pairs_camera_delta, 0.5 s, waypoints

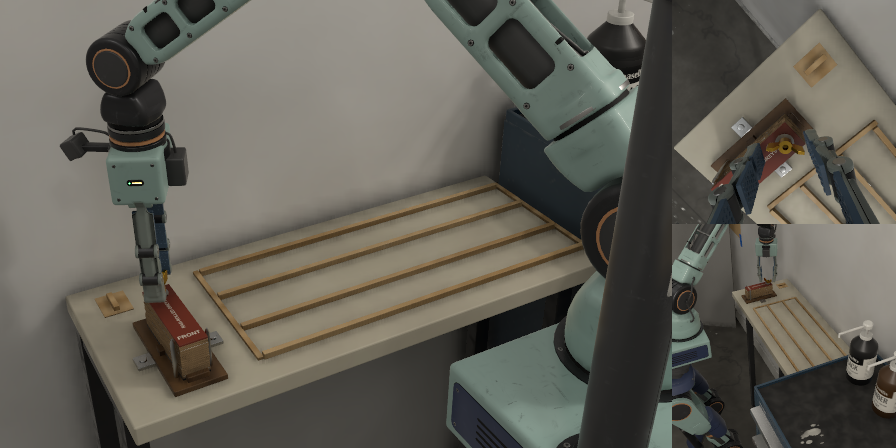R -221 60 1153, 2 85 52, -4 -52 85, 48. Base. Camera 738, -1 -86 -51

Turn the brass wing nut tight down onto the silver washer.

position x=+0 y=-1 z=+0 rotation rx=-1.1 ry=-55.9 rz=-34.0 | base forward=+0 left=+0 turn_left=+0.0
